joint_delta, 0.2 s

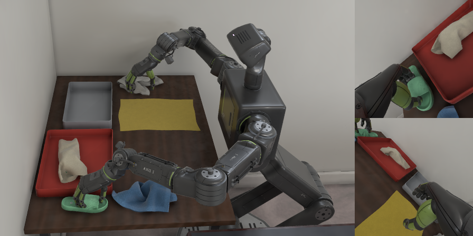R joints 103 72 -78 129 -98 81 -134, 409 -245 965, 0 -1 -100, 98 21 0, 70, tips 15 5 124, 21 89 125, 4 89 125, -13 90 121, -27 91 108. L joints 96 52 -101 93 64 -53 49, 602 260 838, 6 -1 -100, -100 6 -6, 38, tips 15 -16 124, 21 -70 126, 4 -67 125, -13 -78 122, -27 -64 109. Torso joints 284. Base. Camera 505 1388 1935, -13 -82 -56, -99 12 6

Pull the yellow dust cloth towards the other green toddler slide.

R500500500500500500500501t500501500i500500500m500500500r500499500l500500500 L500500500500499500501485t501487498i500509498m500503499r500502499l500500500 B500500500
